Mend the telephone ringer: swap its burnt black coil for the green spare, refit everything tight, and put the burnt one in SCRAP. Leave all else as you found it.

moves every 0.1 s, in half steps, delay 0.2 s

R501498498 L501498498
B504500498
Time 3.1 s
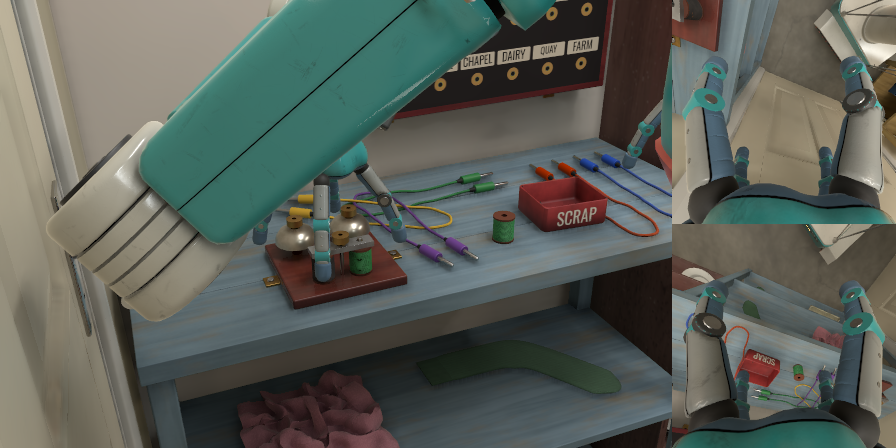C527 R604585453500600500400500507126t500427623i572500623m500572623r428500623e656535402 L493585415500600501600500494126t500573623i573500623m500427623r427500623e470546348

B516500492
B530499482
L500500510 B542499474
L502500511 B551500471
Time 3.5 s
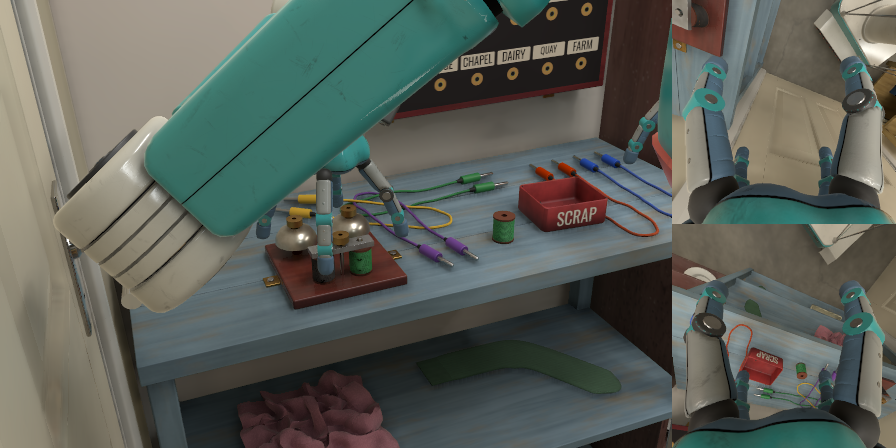C527 R605584456500600501400500508126t500427623i572500623m500572623r428500623e657535405 L495585420500600501600500492126t500573623i573500623m500427623r427500623e470546352

B556499467
B555498467
B549497474
B539497483
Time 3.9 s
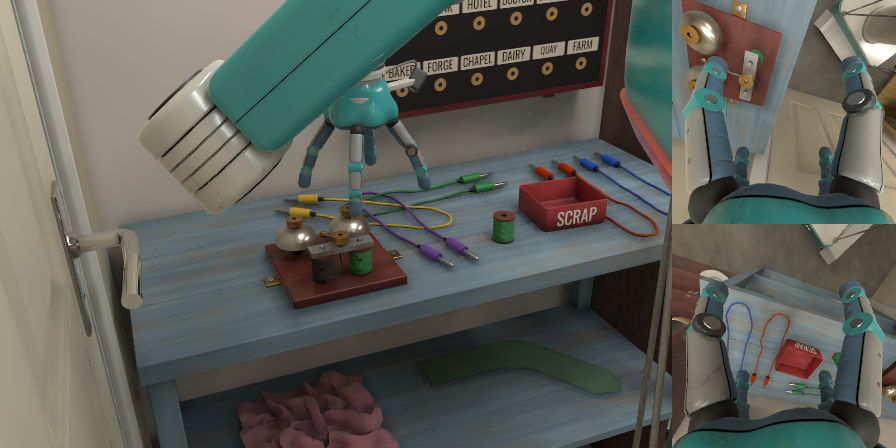C527 R619585479500600500401500517126t500427623i572500623m500572623r428500623e664535421 L505585454500600501599500483126t500573623i573500623m500427623r427500623e474546385

B527496494
hold
R497492491
hold
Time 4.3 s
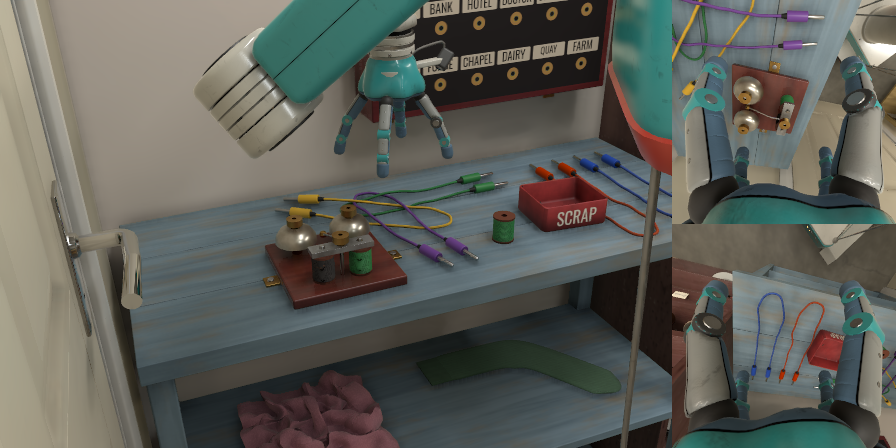C527 R629586494500600500403500523126t500427623i572500623m500572623r428500623e672535433 L514586475500600500597500477126t500573623i573500623m500427623r427500623e479546412

hold
hold
L500498500
hold
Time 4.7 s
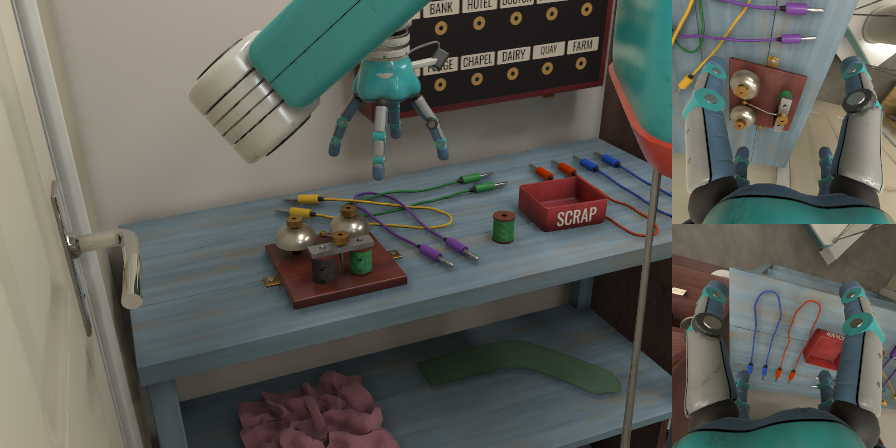C527 R627585493500600500402500522126t500427623i572500623m500572623r428500623e671535435 L512585473500600501598500478126t500573623i573500623m500427623r427500623e479546410

hold
hold
hold
L495502497500522500500t500492500i491500500m500509500r509500500e478472500 B500500500
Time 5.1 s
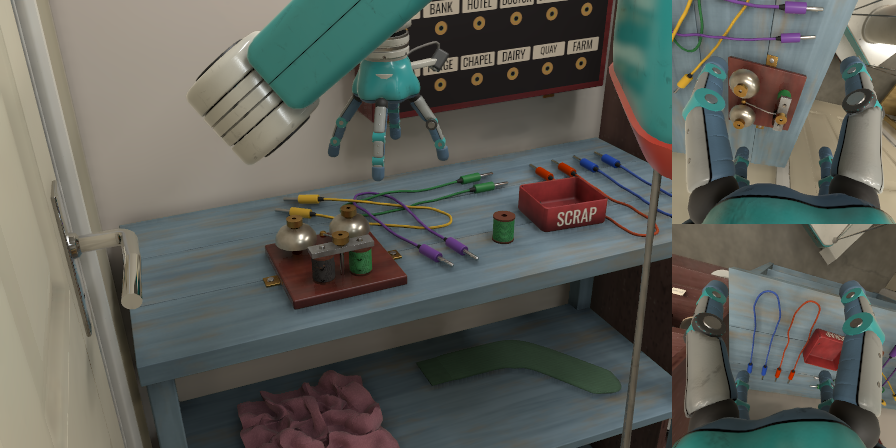C527 R627585493500600500402500522126t500427623i572500623m500572623r428500623e671535435 L512585472500600501598500478126t500573623i573500623m500427623r427500623e479546410

L488508492500548500500t500488500i488500500m500512500r512500500e464454499
L486510488500572500500t500489500i489500500m500511500r511500500
L488510492500588500500t500491499i490500499m500510499r510500499
L489508495500596500500t500493500i489500500m500511500r511500500
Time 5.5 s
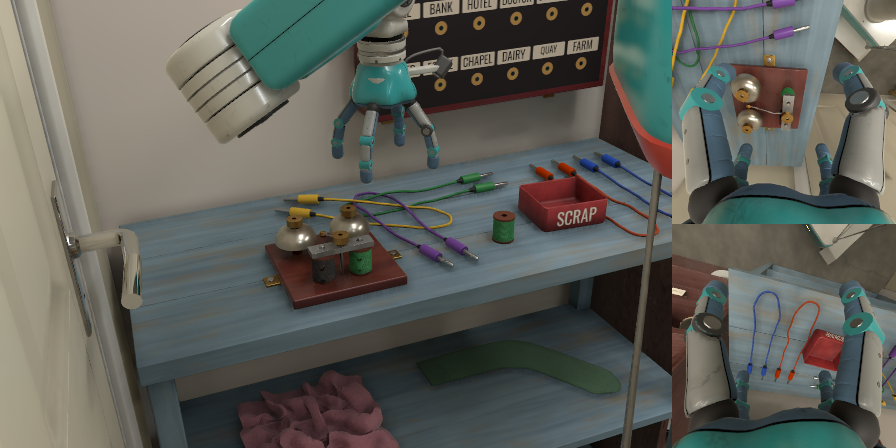C527 R627585492500600500402500522126t500427623i572500623m500572623r428500623e671535434 L510587471499600501589501455114t500564623i563500624m500437624r437500624e475541409

L488510492498596499500i489500500m500511500r511500500
L487510491498596499500t500495500i488500500m500512500r512500500
L486508493501598498500t500494500i488500500m500512500r512500500
L487508494501598498500t500493500i488500500m500512500r512500500
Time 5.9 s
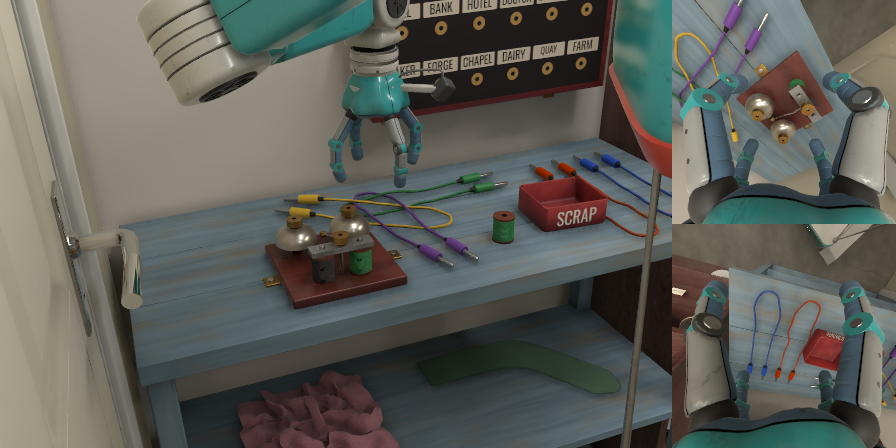C527 R627585493500600500402500522126t500427623i572500623m500572623r428500623e671535435 L508589470499600500537500407094t500556623i552500623m500448623r448500623e469533410

L488510492500596500500t500492500i488500500m500512500r512500500
L488508492500596500500t500491500i488500500m500512500r512500500
L488508492500598500500t500491500i488500500m500512500r512500500
L488510492500598500500t500489500i488500500m500512500r512500500
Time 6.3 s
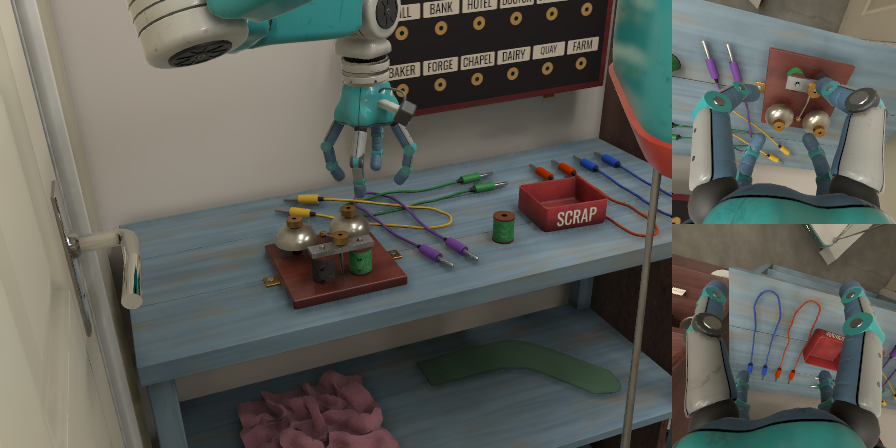C527 R627585493500600500402500522126t500427623i572500623m500572623r428500623e671535435 L505592469500600500465500406072t500547623i538500623m500462623r462500623e466525410

L488510492500598500500t500488500i495500500m500505500r506500500
L488508492500598500500t500488500i494500500m500506500r506500500
L487508494498596499500t500488500
L487508494498596499500t500492497i485500495m500515495r515500495
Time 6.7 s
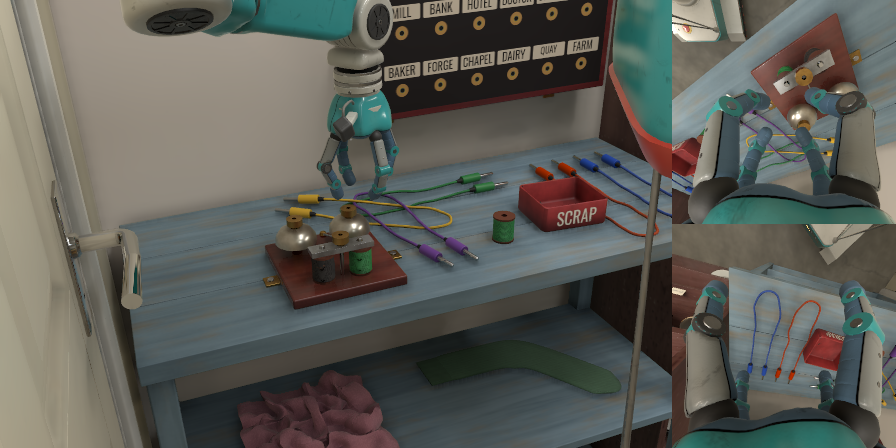C527 R627585493500600500402500522126t500427623i572500623m500572623r428500623e671535435 L503595467499600500410500456049t500534623i527500623m500473623r473500623e464518411

L488508492501598498500t500497500i498500500m500502500r501500500
L488510492501598498500t500493497i490500496m500510496r509500496
L487510491500596500500t500484494i482500490m500518490r518500490
L488510492500598500500t500499500i501500500m500499500r499500500
